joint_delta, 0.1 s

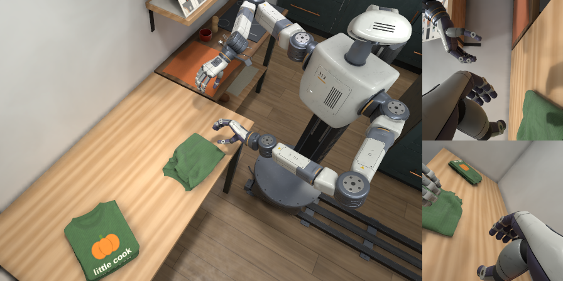R joints 78 97 -75 138 -124 52 -129, 454 -348 993, 26 1 -97, 96 5 26, 57, tips 15 10 125, 21 82 125, 4 83 125, -12 83 122, -28 85 109. L joints 82 22 -103 102 -4 -10 35, 531 -158 922, 65 -49 -57, 36 87 -33, 41, tips 15 -19 125, 21 -75 126, 4 -75 126, -13 -75 121, -28 -77 109. Torso joints 636. Base. Camera 1024 351 1917, -37 -42 -83, -81 59 7

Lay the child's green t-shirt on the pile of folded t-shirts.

R500499500499500500500501t500500500i500500500m500500500r500500500l500500500 L488502510484460557466501t500500500i500500500m500501500l500500500 B500500500
